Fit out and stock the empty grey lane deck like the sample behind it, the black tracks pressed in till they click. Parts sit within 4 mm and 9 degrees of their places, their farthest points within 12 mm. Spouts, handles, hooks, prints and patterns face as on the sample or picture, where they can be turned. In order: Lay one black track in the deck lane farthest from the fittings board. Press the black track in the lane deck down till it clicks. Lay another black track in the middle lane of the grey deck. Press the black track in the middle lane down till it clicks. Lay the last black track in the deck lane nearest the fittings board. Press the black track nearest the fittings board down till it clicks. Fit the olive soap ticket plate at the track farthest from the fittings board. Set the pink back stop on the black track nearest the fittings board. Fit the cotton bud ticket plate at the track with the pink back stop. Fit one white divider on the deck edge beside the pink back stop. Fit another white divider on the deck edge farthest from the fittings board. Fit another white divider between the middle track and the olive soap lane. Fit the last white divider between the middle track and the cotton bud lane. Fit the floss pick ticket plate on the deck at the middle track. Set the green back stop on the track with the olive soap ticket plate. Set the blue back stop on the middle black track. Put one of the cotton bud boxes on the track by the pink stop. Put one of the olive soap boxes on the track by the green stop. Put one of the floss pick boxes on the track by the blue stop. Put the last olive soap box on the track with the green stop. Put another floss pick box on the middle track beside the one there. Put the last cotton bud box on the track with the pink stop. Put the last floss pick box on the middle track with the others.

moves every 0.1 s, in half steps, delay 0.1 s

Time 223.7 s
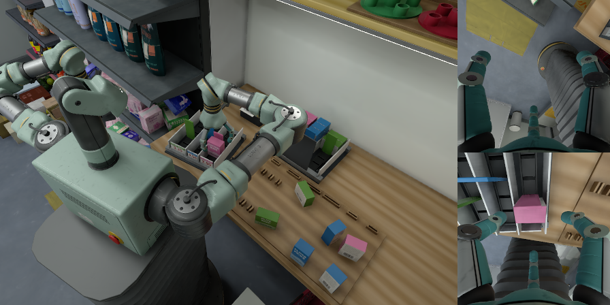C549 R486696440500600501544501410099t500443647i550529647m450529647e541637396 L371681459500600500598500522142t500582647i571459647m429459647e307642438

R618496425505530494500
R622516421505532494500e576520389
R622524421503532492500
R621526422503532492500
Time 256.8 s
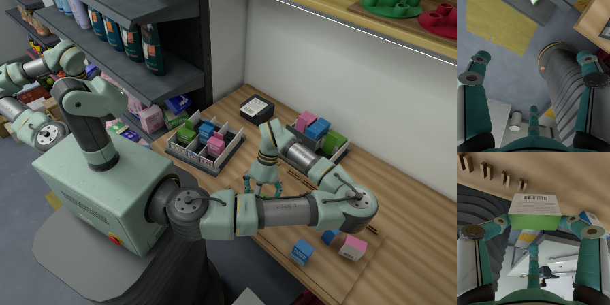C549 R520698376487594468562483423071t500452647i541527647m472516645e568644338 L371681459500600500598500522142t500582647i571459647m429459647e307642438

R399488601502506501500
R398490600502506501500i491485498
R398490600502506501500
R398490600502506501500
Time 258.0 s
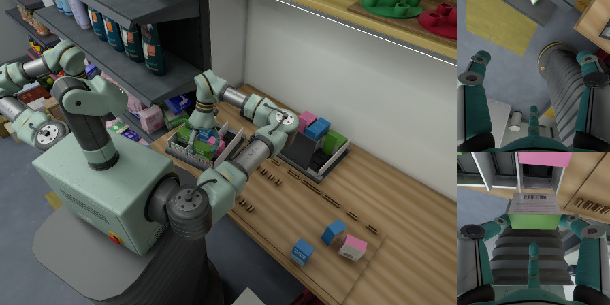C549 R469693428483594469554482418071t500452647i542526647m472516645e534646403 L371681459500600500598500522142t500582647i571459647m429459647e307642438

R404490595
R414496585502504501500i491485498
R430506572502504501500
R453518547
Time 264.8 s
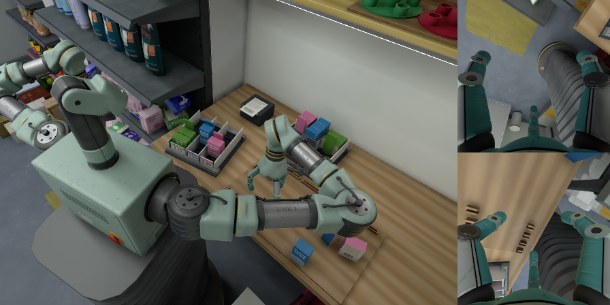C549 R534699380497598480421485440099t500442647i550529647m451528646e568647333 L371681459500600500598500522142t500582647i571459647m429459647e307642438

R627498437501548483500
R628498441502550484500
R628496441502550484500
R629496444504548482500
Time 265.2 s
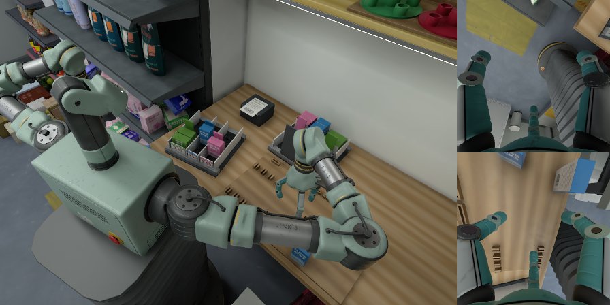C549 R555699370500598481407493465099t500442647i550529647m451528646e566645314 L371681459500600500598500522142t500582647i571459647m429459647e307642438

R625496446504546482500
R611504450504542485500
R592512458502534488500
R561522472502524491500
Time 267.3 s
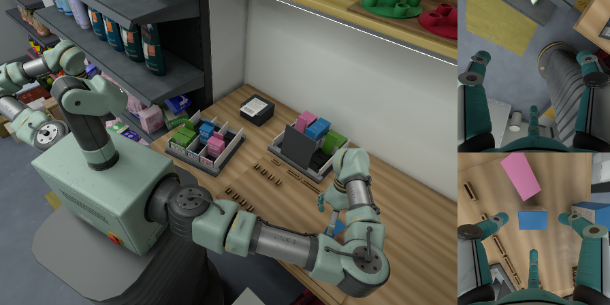C549 R582705360505598483400505499086t500448647i544525647m457525646e563646301 L372681459500600500598500522142t500582647i571459647m429459647e307642438

R498520499t500504500i496498500m503498500
Rt500504500i497498500
Ri495497500m505497500
Ri498499500m501499500
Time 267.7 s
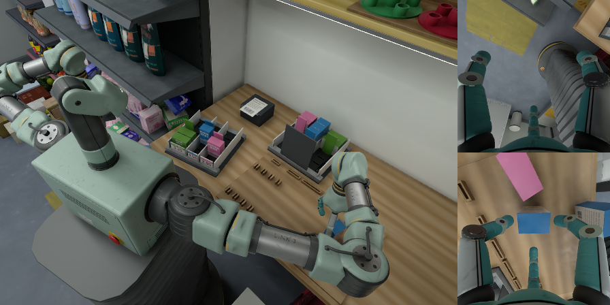C549 R582709360505598483400505499074t500455647i539522647m461522646e563647302 L372681459500600500598500522142t500582647i571459647m429459647e307642438

Rt500504499i495497499m505498499
Rt500501500i501500500m499501500
Rt500508500i493496500m507496500
Rt500512500i490494500m510494500
Rt500512500i490494500m510494500
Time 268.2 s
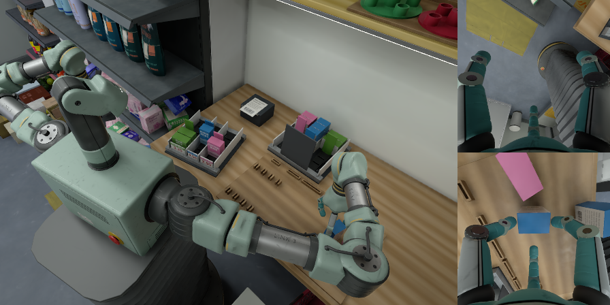C549 R582709360505598483400505499062t500461647i534519647m467519646e563647302 L372681459500600500598500522142t500582647i571459647m429459647e307642438

Rt500499500i501500500m510494500
Rt500502499i496496499m501500500
Rt500506498i492493497m502499498
Rt500511497i488491496m505497497
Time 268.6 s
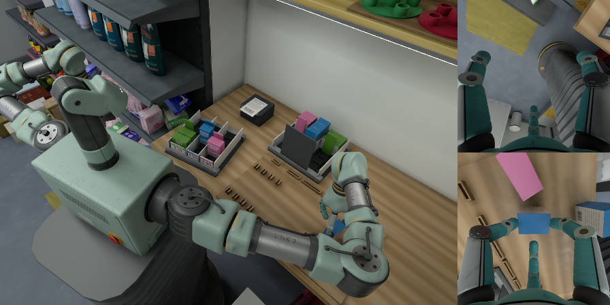C549 R582709360505598483400505499052t500464647i531519647m475514646e563647302 L372681459500600500598500522142t500582647i571459647m429459647e307642438

hold
R498488499t500511497i489490496m505497498
R497474500500498500500i491489496m503498499
R483462512501492498500i491488497
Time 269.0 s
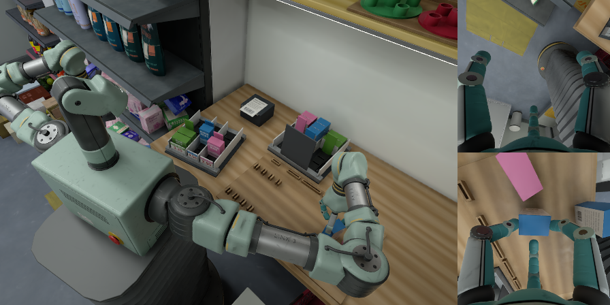C549 R582708360505598483400505499045t500466646i528520646m481511643e563647302 L372681459500600500598500522142t500582647i571459647m429459647e307642438

R459458529500480500500
R432460551500466500500
R411464567498454499500i492487496
R397466579500446500500
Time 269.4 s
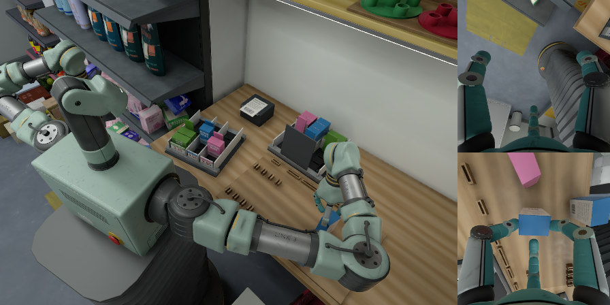C549 R575702365507598484401505487044t500466646i528520646m482510643e563646304 L372681459500600500598500522142t500582647i571459647m429459647e307642438

R391468582500444500500
R390468584500444500500
R390466584500444500500e514484611 Le502502501
R388466583500444500500i492486496e508478621
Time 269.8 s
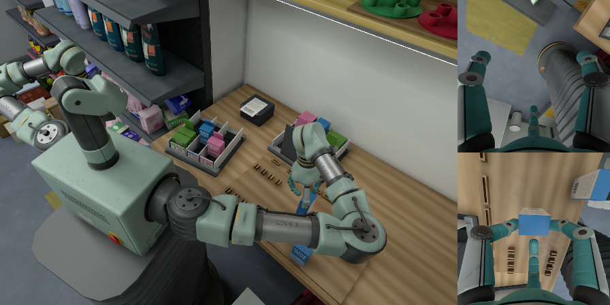C549 R558697380513598486410505456044t500466646i528520646m482510643e567645317 L372681459500600500598500522142t500582647i571459647m429459647e307642438

R390466581499444502500
R390468581499442502500
R391468582499442502500
R391468582502442501500
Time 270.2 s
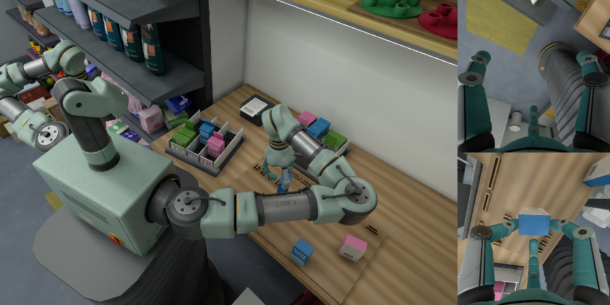C549 R539692394516598490429505430044t500466646i529519646m482510643e568642337 L371681459500600500598500522142t500582647i571459647m429459647e307643438

R391468582502444501500
R391468582502444501500
R391468582500444500500i493486496
R391466582500444500500
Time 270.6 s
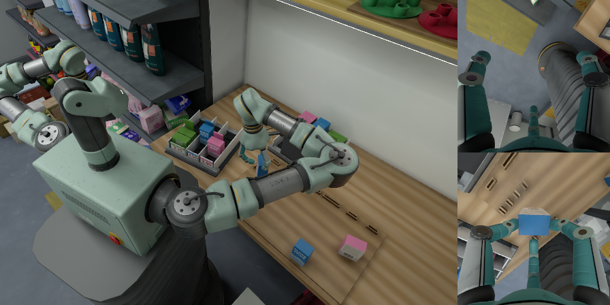C549 R521687408518598496456505410044t500466646i529519646m482510643e563637360 L371681459500600500598500522142t500582647i571459647m429459647e307642438

R393468581499444502500
R393468581499444502500
R393468581500442503500
R393468581502442501500e420476597
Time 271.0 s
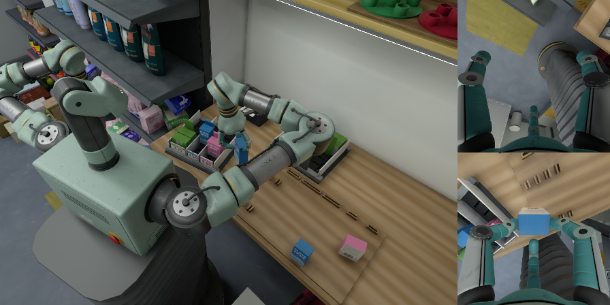C549 R503682422519598501487504401044t500466646i530518646m482510643e552631381 L371681459500600500598500522142t500582647i571459647m429459647e307643438

R394466582502442501500
R394468582502444501500
R394472582500444500500
R398492577500446500500
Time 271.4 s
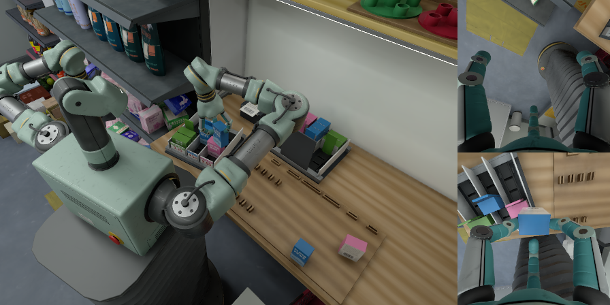C549 R485677437517598507520504402044t500466646i530518646m482510643e538626396 L371681459500600500598500522142t500582647i571459647m429459647e307642438

R404524572502450501500
R425554556502460501500
R451576535502474501500
R476574517502486501500
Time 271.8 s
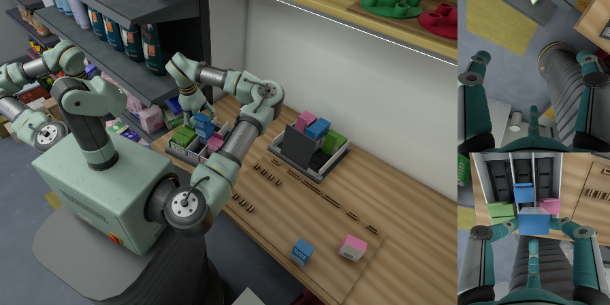C549 R470681449514598511546503411044t500466646i530518646m482510643e524626407 L371681459500600500598500522142t500582647i571459647m429459647e307642438

R492562504502494501500e494554513
R498540499
hold
hold
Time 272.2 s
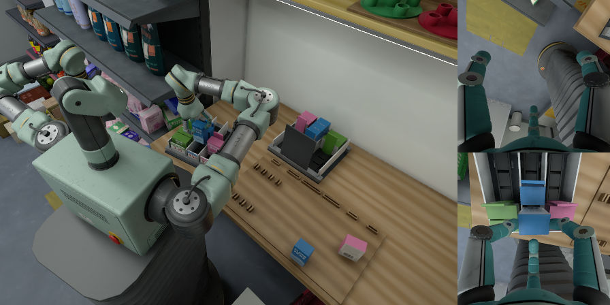C549 R468691450513598512550504413044t500466646i530518646m482510643e522634410 L371681459500600500598500522142t500582647i571459647m429459647e307642439

hold
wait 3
R501498496
R502504497
R505514497
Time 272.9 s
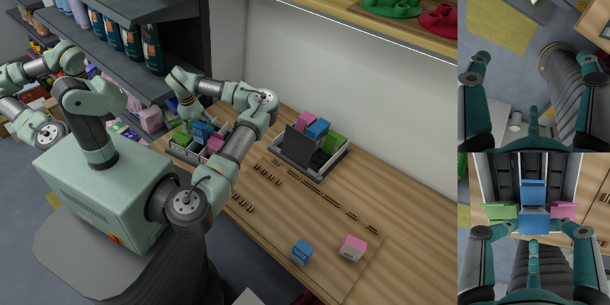C549 R468692450513598512550504413044t500466646i530518646m482510643e522635410 L371681459500600500598500522142t500582647i571459647m429459647e307642438

R507528498502498501500
R504542498
R500548500
R497546500
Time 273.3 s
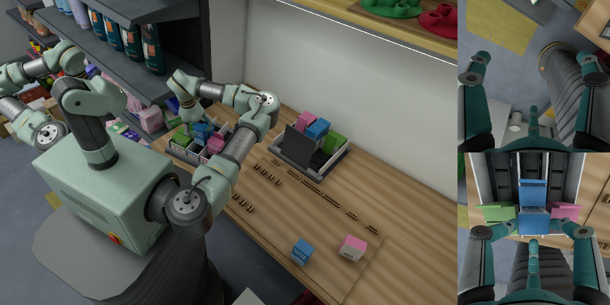C549 R469696450513598513550505414044t500466646i530518646m482510643e523638410 L371681459500600500598500522142t500582647i571459647m429459647e307642438

R497538500
R498530499
R500518497
hold
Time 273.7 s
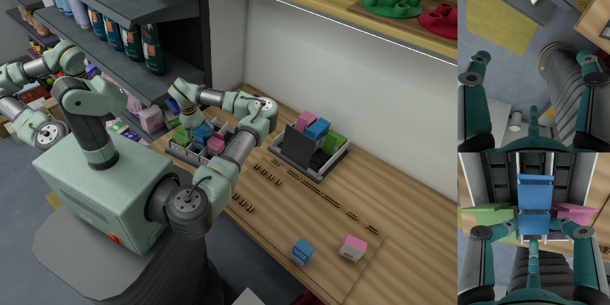C549 R468703451513598513550505414044t500466646i530518646m482510643e523643411 L371681459500600500598500522142t500582647i571459647m429459647e307642438

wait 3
R500498497
R501498496
hold
hold
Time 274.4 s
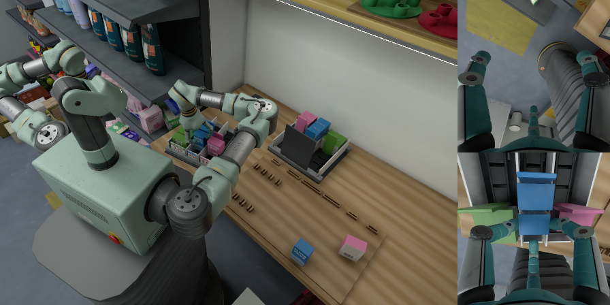C549 R468705451513598513550505414044t500466646i530518646m482510643e523644411 L371681459500600500598500522142t500582647i571459647m429459647e307642438

R502498497
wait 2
Rt500505499i495494498
Rt500500499i499500500
Rt500498500i501501500m499501500
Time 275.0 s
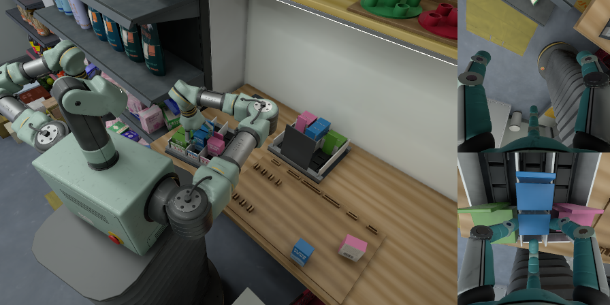C549 R468705451513598513550505414045t500466646i530519646m482510643e523644411 L371681459500600500598500522142t500582647i571459647m429459647e307642438

Rt500498500i502501500m497502500
Rt500497500i504501500m496502500
Rt500497500m496502500
Ri503501500
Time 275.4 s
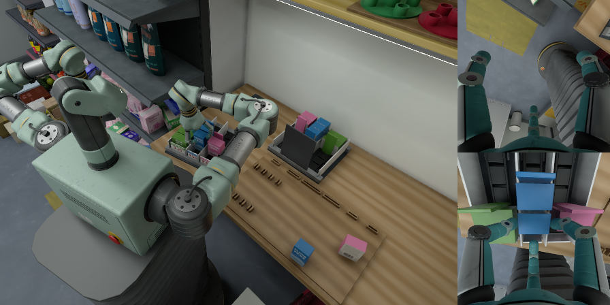C549 R468705451513598513550505414050t500463647i532520647m480512643e523644411 L371681459500600500598500522142t500582647i571459647m429459647e307642438

Rt500501500
Rt500501500
hold
hold
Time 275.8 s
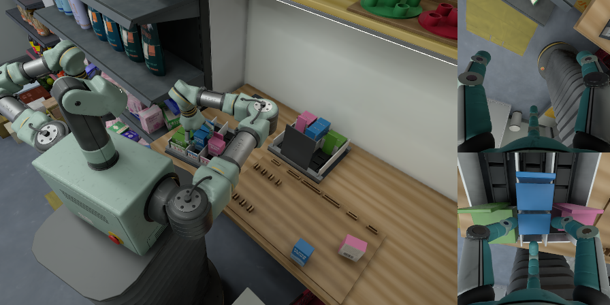C549 R468705451513598513550505414054t500462646i535521647m477513643e523644411 L371681459500600500598500522142t500582647i571459647m429459647e307642438

R500482497t500492500i507503500m487508503
R502464494500502500500t500489500i510505500m482510503
R515444481502512501500i508504500m483510503
R533440462503524502500i503501500
R558454436503544505500
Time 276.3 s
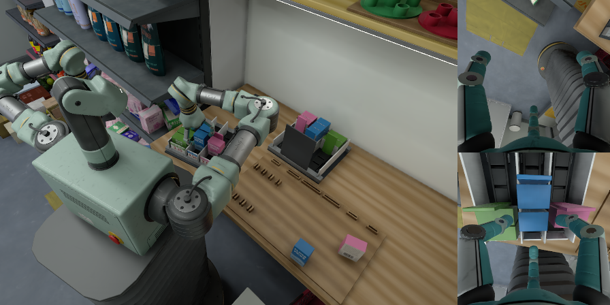C549 R469701450513598513549505413078t500452647i543525647m462522646e524641410 L371681459500600500598500522142t500582647i571459647m429459647e307642438

R578476414504560508500m498501500e579516443
R594494398503572510500
R597502393504576511500
R600502393505576509500
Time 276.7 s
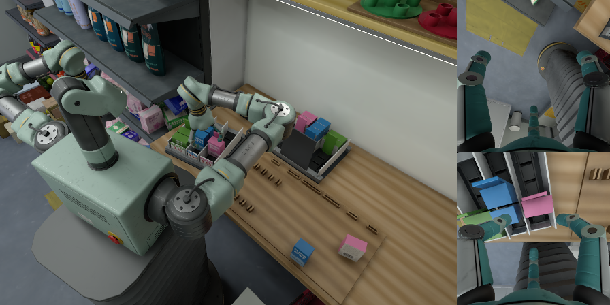C549 R480695438512599511521508403082t500451646i543525647m458524647e536641401 L371681459500600500598500522142t500582647i571459647m429459647e307642438

R597502393504576508500
R597502393504576508500
R597500393503576510500
R599502392504576511500
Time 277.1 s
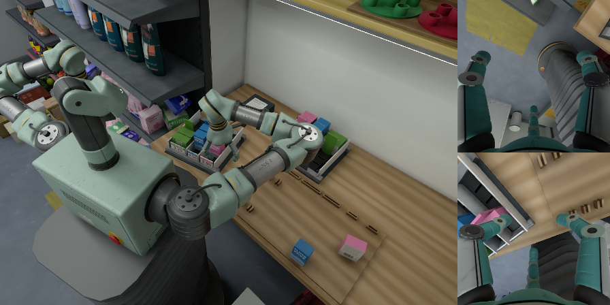C549 R496696421511599509477511403083t500451646i543525647m458524646e551647384 L371681459500600500598500522142t500582647i571459647m429459647e307642438

R599502392504576511500
R600502393504576508500
R602502397504576508500
R606502403502576507500
